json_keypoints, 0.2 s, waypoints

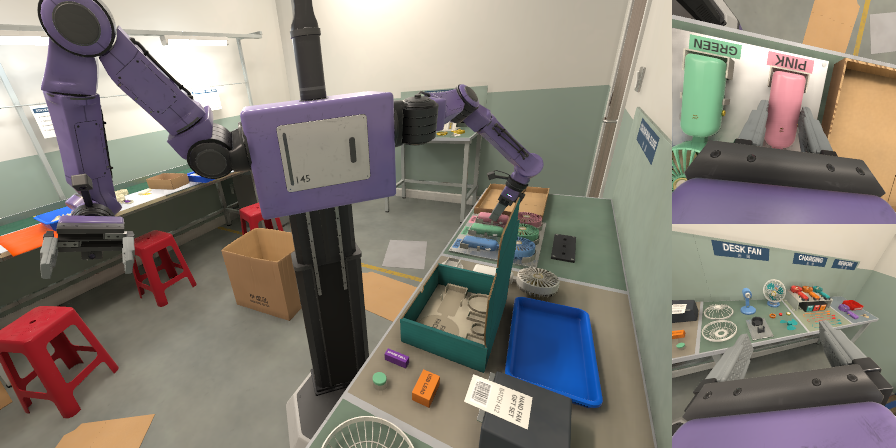R 309 -439 341, 94 27 -21, 33 -88 34, 94. L -127 663 41, -30 -27 -92, -68 74 0, 44. Base. Camera 840 -127 574, -90 16 -41, 23 97 -11
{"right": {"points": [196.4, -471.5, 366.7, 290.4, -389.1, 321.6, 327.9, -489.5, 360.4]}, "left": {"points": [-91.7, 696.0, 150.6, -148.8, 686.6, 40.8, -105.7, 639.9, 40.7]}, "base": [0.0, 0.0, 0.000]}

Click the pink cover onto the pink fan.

{"right": {"points": [196.4, -471.2, 366.9, 290.3, -388.8, 321.8, 327.9, -489.1, 360.7]}, "left": {"points": [-91.6, 696.3, 150.4, -152.8, 691.1, 40.6, -101.6, 635.6, 40.7]}, "base": [0.0, 0.0, 0.001]}
